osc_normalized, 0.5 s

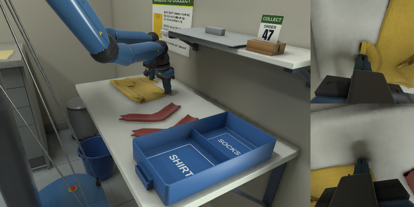R 608 -1 837, 25 1 -97, 5 -100 0, 2. L 628 215 835, 1 1 -100, -100 -5 -1, 5. Base. Camera 73 -860 1257, 43 79 -44, 88 -47 1

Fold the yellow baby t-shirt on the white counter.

[-0.043, -0.001, 0.040, -0.002, -0.066, -0.001, 0.94, -0.081, 0.002, 0.069, -0.005, -0.045, 0.000, 0.88, 0.000, 0.000, 0.000]
